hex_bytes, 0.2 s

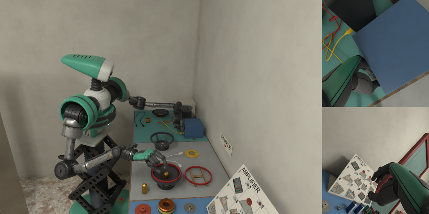R 17 649 822, 69 63 -36, 64 -76 -10, 29, tips 15 25 124, 23 68 125, 6 69 126, -10 40 66, -21 39 59. L 185 839 1511, 17 84 -52, 3 -53 -84, 6, tips 16 -36 124, 24 -57 126, 6 -56 126, -10 -43 56, -22 -42 51. Base. Camera 886, 1 38 92, 100 -2 0

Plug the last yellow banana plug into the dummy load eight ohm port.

800800800800800800B238008008008008008008008008008008008008008008008227FE7F7800800800FFF77DAA8A0183E6868D181868F9018008008008008008007FD800803
